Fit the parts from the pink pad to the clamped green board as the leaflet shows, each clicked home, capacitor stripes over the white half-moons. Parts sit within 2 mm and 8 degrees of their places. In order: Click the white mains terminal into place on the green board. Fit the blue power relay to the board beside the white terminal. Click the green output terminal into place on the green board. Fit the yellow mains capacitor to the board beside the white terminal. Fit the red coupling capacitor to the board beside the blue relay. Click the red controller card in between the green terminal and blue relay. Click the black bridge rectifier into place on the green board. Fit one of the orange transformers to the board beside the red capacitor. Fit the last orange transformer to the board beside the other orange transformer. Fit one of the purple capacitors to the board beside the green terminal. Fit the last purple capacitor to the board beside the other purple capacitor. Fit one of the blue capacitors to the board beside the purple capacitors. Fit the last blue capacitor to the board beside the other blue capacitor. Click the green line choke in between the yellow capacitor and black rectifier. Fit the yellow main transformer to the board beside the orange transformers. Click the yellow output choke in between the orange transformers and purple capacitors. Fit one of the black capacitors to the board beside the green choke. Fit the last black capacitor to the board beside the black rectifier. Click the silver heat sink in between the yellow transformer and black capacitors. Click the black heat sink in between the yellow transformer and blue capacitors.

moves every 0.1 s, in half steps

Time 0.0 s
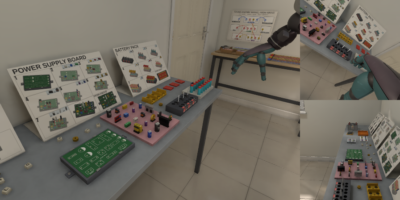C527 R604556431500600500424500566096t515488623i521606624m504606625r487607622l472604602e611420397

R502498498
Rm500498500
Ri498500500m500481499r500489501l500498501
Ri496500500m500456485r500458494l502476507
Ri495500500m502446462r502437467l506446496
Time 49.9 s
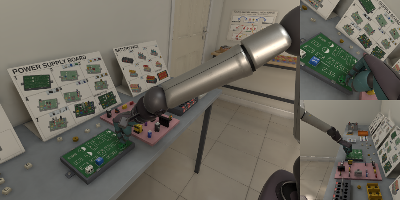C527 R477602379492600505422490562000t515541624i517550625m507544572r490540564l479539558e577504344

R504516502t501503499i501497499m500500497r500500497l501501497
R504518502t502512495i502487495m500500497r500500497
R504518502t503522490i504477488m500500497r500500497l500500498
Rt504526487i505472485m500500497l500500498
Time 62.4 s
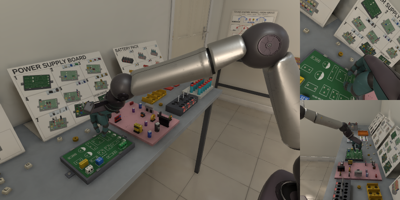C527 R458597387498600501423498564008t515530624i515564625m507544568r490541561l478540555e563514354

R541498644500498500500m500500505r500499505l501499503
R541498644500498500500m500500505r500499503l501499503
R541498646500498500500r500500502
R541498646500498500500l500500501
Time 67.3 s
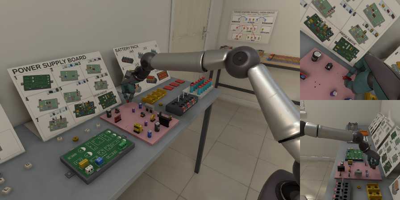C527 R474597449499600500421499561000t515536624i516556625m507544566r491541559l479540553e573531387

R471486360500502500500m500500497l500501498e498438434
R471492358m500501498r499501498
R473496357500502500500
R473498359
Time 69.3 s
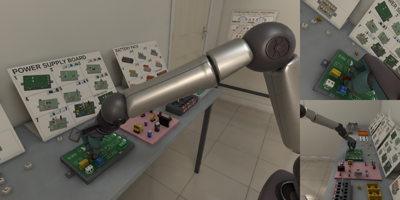C527 R456603363498600501423498564000t515536624i516556625m507545564r490542556l478541551e560513346

hold
hold
R502500502496500500500
R502502502494502498500
hold
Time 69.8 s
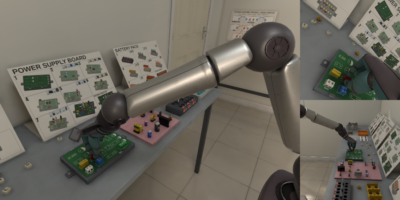C527 R455603363498600500423499564000t515536624i516556625m507545564r490542556l478541551e560513346

hold
R502498500498500500500
hold
hold
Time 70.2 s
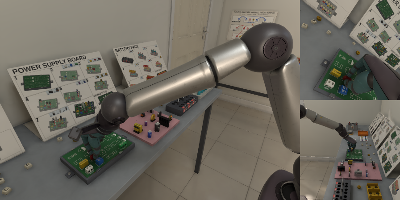C527 R455603363499600498424500564000t515536624i516556625m507545564r490542556l478541551e560514347

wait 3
R504498502
hold
hold
R502500504498500500500
hold
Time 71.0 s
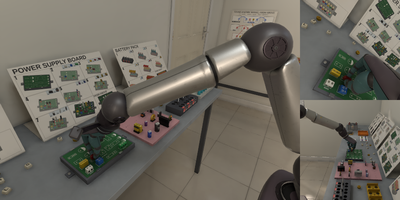C527 R456603363499600498424500564000t515536624i516556625m507545564r490542556l478541551e560514347

R500502504
R502502504t503513496i502488496m500500499r500501500l500501500
R502504502
R502506502
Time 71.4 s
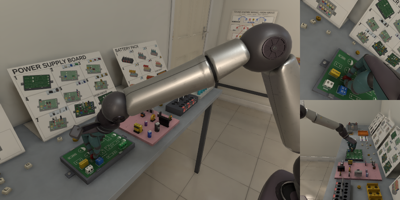C527 R455603364499600497423501564000t516536624i516556626m507545563r490542556l478542551e560514348

hold
hold
R504502500
R504498498
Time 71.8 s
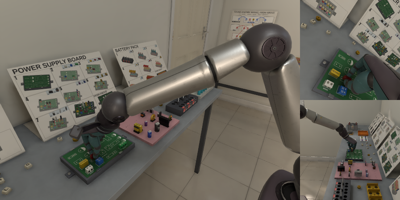C527 R455603364498600497423501564000t516536624i516556626m507545563r490543556l478542551e560514348

R504496498
hold
hold
hold
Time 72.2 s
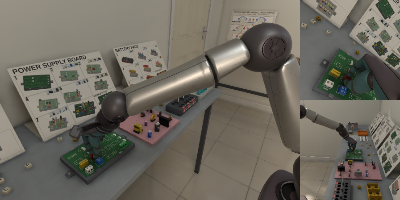C527 R455603363499600497424501564000t516537624i516556626m507545563r490543556l478542551e560514348

hold
R504498498502500504500
R504498496502498506500
R504498498502498506500
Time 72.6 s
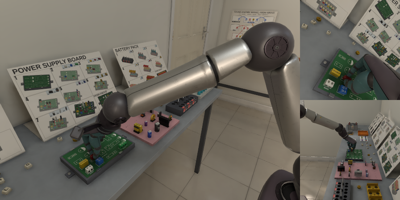C527 R455603363497600498423499564000t516537624i516556626m507545563r490543556l478542551e560513347

R504500500
R502502500502500502500
R502504500
hold
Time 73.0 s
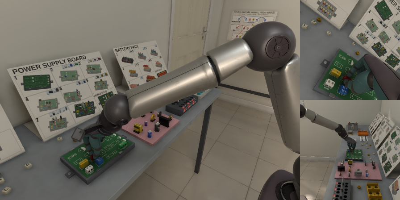C527 R456604363496600499423497564000t516537624i516556626m507545563r490543556l478542551e561513346

hold
hold
hold
R502502500t502520492i503480491m500500501
R504504500t504527488i505474487
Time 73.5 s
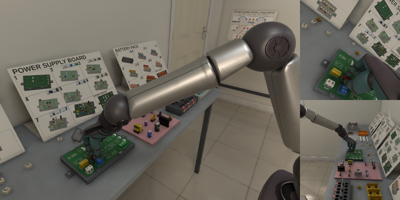C527 R456604363496600499423497564000t516537624i520556626m507545563r490543556l478542551e560513346

R504508498500502500500i501473486
R502512496500502500500t502528487i498473486m500500499
R504514500
R506516502t506527488i504473487
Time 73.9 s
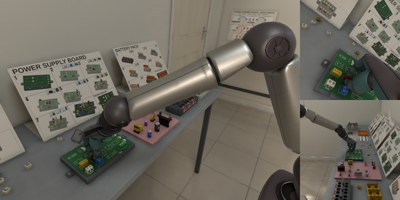C527 R455604363495600500424497565000t514538624i517556626m507545563r490543556l478542551e560513345

R506518502
hold
hold
hold
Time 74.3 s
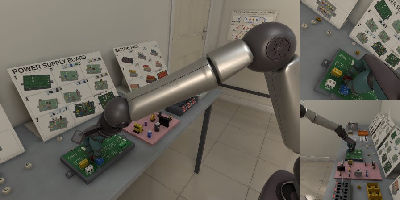C527 R455605363495600500424496565000t514538624i517556626m507545562r490543556l478542551e560513345

R504506502t505520492i503479491
R504496504t502507498i501493498
R505480510t500499500i500501500
R505466520t500497500i499503500
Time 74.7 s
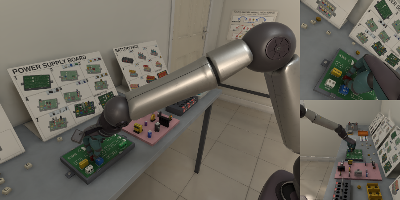C527 R456604363496600499424497565000t515536624i517557626m507545562r490543556l478542551e560513346

R511458553t500496500i499504500
R518460587500498500500i499504500
R523474617500498498500m500500502r500499501l500499501
R526482631500496498500r500499504
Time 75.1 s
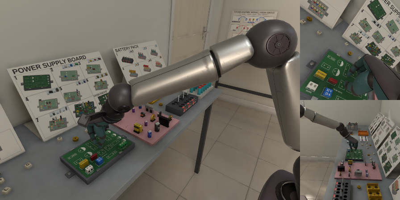C527 R457599374497600499424498564005t515533624i516561626m507545563r490542557l478542551e564512350

R527490637500496498500m500500505l500499503
R529494640500496498500m500497506r500499507l501498506e519520575
R529496640m499499507e517526577
R529498640502496498500m499500505r500499504l500500503e517530577
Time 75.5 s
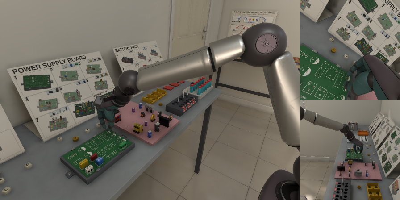C527 R461598396498600499422499563005t515532624i516562626m507542570r490541564l478539557e567515361

R527500639m500501504r500500502l500500502
R526502633502496498500i499500499
R523506611r500500501
R519510583t500499500
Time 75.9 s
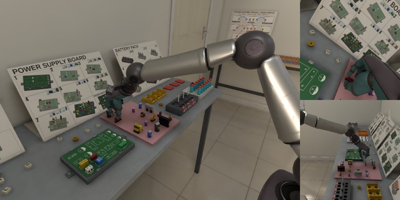C527 R465598417499600500421500561005t515532624i515561625m507543574r490540566l478539559e569520372

R513508549
hold
hold
R502500504500500500500
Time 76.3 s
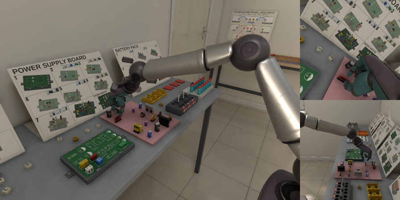C527 R466599423500600500421500561006t515532624i515561625m507544574r490540566l478539559e569522376

hold
R502498500
R502500500
R500510500
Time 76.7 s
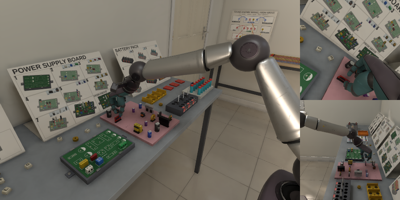C527 R466600423500600500421500561006t515531624i515561625m507544574r490540566l478539559e569523376

R500522500
R500530500
R502530500
R502522500
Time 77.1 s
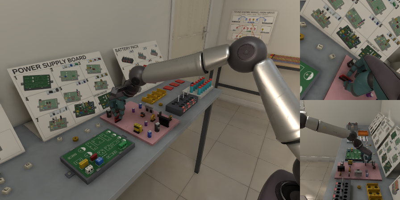C527 R466604423500600500421500561006t515531624i515561625m507544574r490540566l478539559e568524376

hold
hold
Rt500504500i500497500
hold
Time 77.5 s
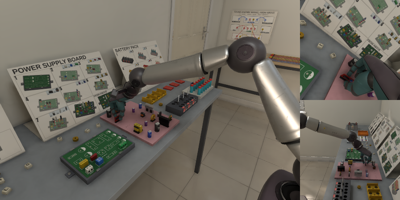C527 R466605423500600500421500561003t515533624i516560625m507544574r490540566l478539559e567524376

Rt500504500i500497500
Rt500504500i500497500
Rt500504500i500497500
Rt500504500i500496500
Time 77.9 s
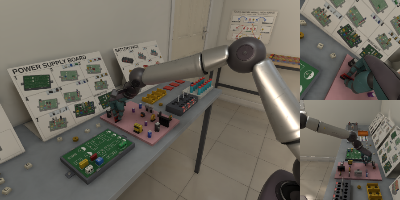C527 R466605423500600500421500561000t515538624i516557625m507544574r490540566l478539559e567524376

Rt500504500i500496500
Rt500502499i500499499
Rt501506498i501494498m500500499r500500498l501500499
Rt501511496i502490496m500500497r500500497l501500497
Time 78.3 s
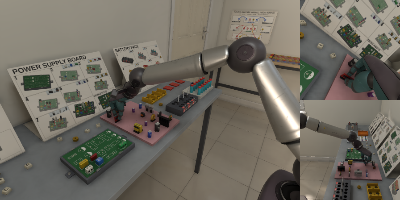C527 R466605423500600500421500561000t515539624i516555625m507544573r490540565l479539558e567524376

R502496500t501512496i502488496r500500497
R502480498m500500497r500500497l501500497
R503462490m500500497r500500497
R503452460m500500497r500500497l500501498
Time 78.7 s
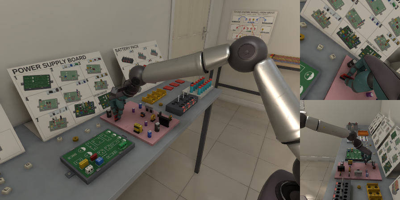C527 R466602422500600500421500561000t515540624i516555625m507544569r490540561l479540555e568523376

R507452425t502512496m500500497r500500497l500500498
R507462393502502500500
R508472375m500500497r500501497l500501498e514450431
R510484367500504502500
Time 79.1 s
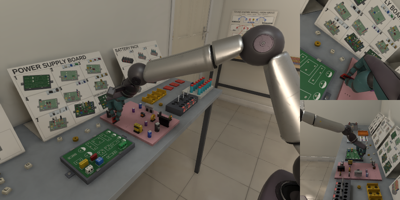C527 R467597406499600501421499562000t515540624i516555625m507544566r490541558l479540552e570516367

R510492365m500500497
R512498365m500501498r500501499l500501499
R509500363500502500500
R512506367502502500500
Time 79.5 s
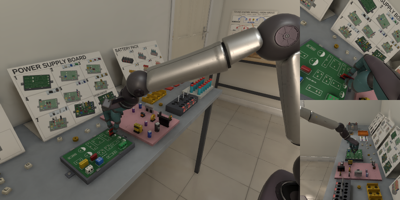C527 R468596385499600501422499563000t515540624i516555625m507545564r490542557l478542551e572510355

R510512373m500500499r499501499
R510520401500502502500
R508526431
R506522462
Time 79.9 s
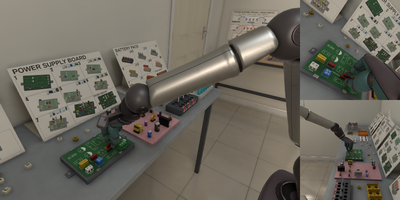C527 R469600370498600501423498564000t515540624i516555625m507545563r490542556l478542551e572507347

R503514482
hold
hold
hold
hold
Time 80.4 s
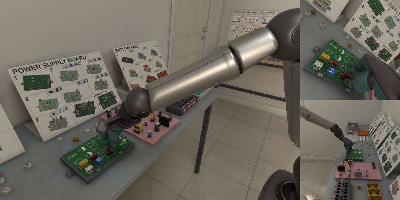C527 R469601368498600501423498564000t515540624i516555625m507545563r490542556l478542551e571507346

R504500498502504504500
R506504498504506508500
R508504498504506508500
R506502500
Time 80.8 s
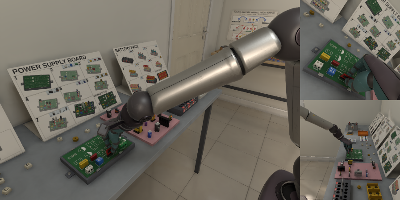C527 R469602368495600503425494566000t515540624i516555625m507545563r490542556l478542551e571507344

R504498500
hold
hold
hold
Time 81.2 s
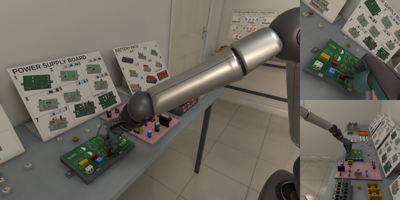C527 R469602368494600503425494566000t515540624i516555625m507545563r490542556l478542551e571506343

hold
R502500502498500500500
R500500504
R500500506496500500500
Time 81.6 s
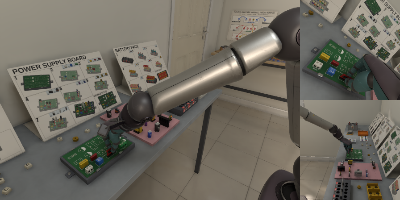C527 R469602368494600503425494566000t515540624i516555625m507545563r490542556l478542551e571507343

R500502506
R502502504
R502504502
hold
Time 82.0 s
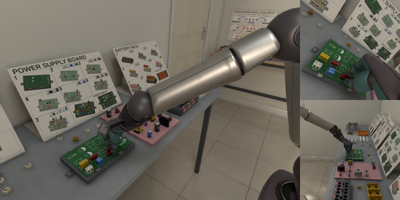C527 R469602369494600501425495566000t515540624i516555625m507545563r490542556l478542551e571507344

hold
hold
R502502500t503519493i503482492m500500501
R502506500t504526488i505475487
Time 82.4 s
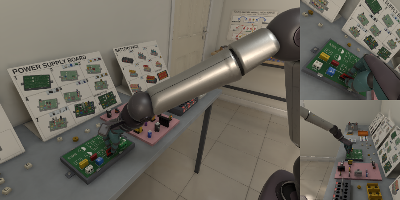C527 R469603368494600501425495566000t515540624i516554625m507545563r490542556l478542551e571507344

R504510500500502500500r500501500
R504512500500504500500t504527487i505475487m500500499
R506514500
R504516500
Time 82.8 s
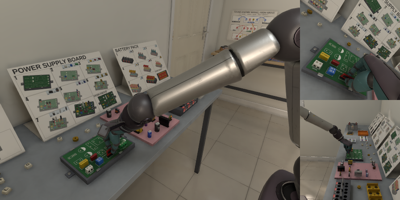C527 R469603368494600502426494567000t515541624i517554625m507545563r490543556l478542551e570507344

hold
hold
hold
R502506502t504520491i504480491
R502496502t501507498i501493498
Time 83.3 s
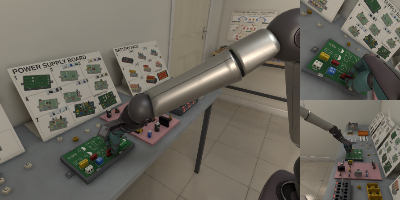C527 R469603368494600502426494567000t515540624i516554625m507545563r490543556l478542551e570507343

R502478504500500498500t500499500i500501500
R507460510502500496500
R524446537508500494500t500498500i500503500
R544442563513498487500t500496500i499505500m500500501
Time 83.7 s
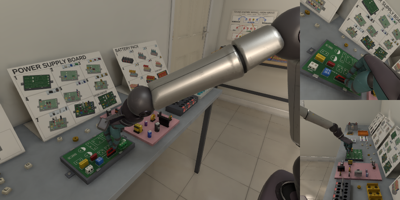C527 R471598372496600504426495567000t515537624i516556625m507545563r490543556l478542551e573506344

R562458588519498483500t500494500i499506500m500500502r500500503l500500503
R569474604521496479500t500495500m500499507r500498506l501498505
R575488611523496477500m499499505r500499503l500499503e525494518
R577494615525496476500i500501500m499498505r500497504l501498504e521496519
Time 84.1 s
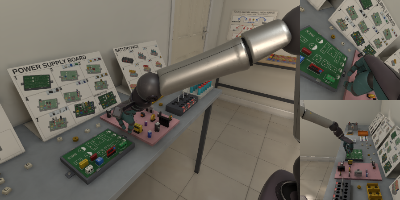C527 R482594388508599515424496565006t515532624i515562625m506543568r490542561l478540555e578504345

R579498615525496476500m500499504r500499505l500499504
R579500615525496476500l501499503
R579500615525498476500m500500502r500500502l500500502
R579500615525498476500m500501502r500500501
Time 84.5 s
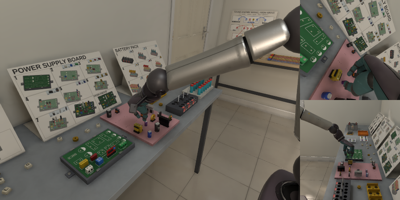C527 R494594407520594528423497563005t515532624i516562625m507542572r490540566l478539559e581504348

R577502615525498476500
R577504615525496476500
R577512613525496476500m499500501
R573520606523496479500
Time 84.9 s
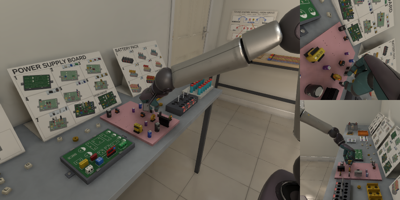C527 R507595426531586541421499562006t515532624i516562625m506543574r490540566l478539560e581504350

R557534583517498483500m500500501
R538540556511498489500
R520534529
hold
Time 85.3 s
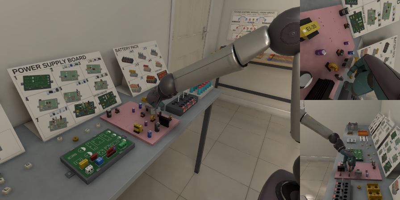C527 R513600435535581546421500561006t515532624i516562625m507543574r490540566l478539560e578506353

hold
R504502500502500500500
hold
hold
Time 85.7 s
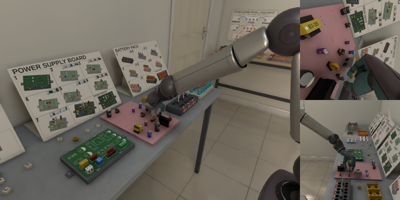C527 R513601435536581547420500561006t515532624i516562625m507543574r490540566l478539560e577507353

R502498500
R502500500
R502510502
R502522504500502500500e491510513
R502530504
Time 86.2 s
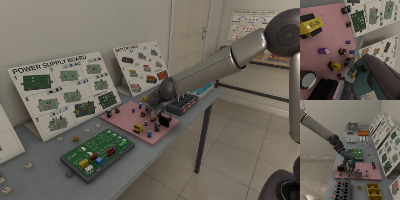C527 R513603435536581547421500561006t515532624i516562625m507543574r490540566l478539560e576507354

R502530502
R502522500
hold
R502504500
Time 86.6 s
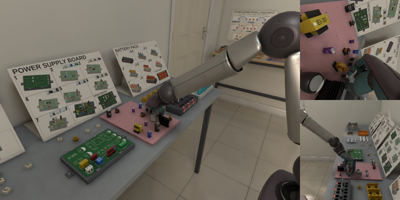C527 R513606436536581547421500561006t515532624i516562625m507543574r490540566l478539560e575508355

Rt500505500i500497501
hold
Rt500505500i500495500
Rt500505500i501493500
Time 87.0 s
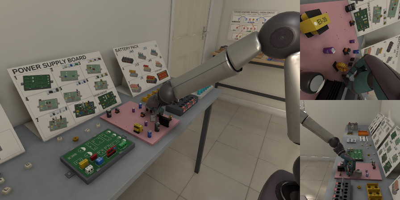C527 R513606436536581547421500561000t515537624i516558626m507543574r490540566l478539560e574509355

Rt500504500i501494500
Rt500501499i500497499
Rt501506498i501493497m500500499r500500499l501500499
Rt502511496i502489496m500500497r500500497l501500497
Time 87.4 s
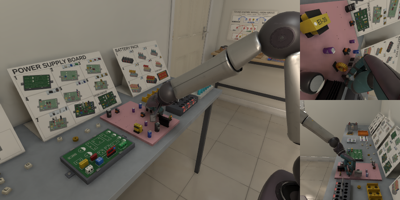C527 R513606436536581547421500561000t515537624i516555626m507543574r490540565l479539559e574509355

R502496500t501514495i502488495
R502476500t501513495m500500497r500500497l501500497
R498454496t501513496i502487495m500500497r500500497
R481436481m500500497l501500498
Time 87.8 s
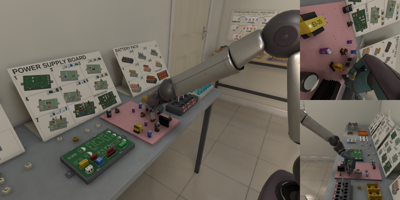C527 R513602435536581547421500561000t515539624i516555626m507543570r490540561l479539556e576508355

R459432460m500500497r500500497l500500498
R432448434
R411468417500500502500m500500497r500501497l500500498
R398486404
